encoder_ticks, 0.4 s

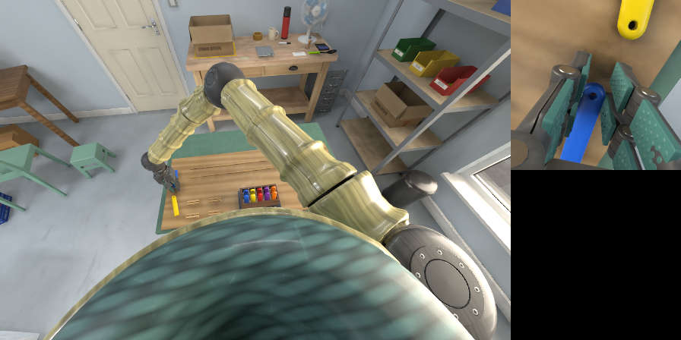R joints 96 -16 44 77 -69 -46 81, 649 289 37, 0 0 -100, -1 100 0, 21. Torso joints 836. Base. Head -15 57. Camera 119 -18 851, 53 -14 -83, -26 -97 0
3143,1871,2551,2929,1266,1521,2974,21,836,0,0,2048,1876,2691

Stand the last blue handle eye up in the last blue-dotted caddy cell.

3164,1946,2608,2977,1329,1469,2910,0,838,0,0,2048,1876,2691
